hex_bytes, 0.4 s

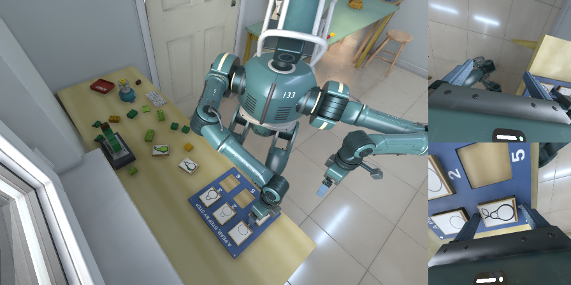R 210 773 291, 1 100 0, 77 -1 63, 91. L 440 659 360, 5 100 -7, -77 0 -64, 110. Base. Camera 798, 4 78 63, 100 -5 0

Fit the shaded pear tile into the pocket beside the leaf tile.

85E7F06F78028017F32A980080080080080080000C800800800
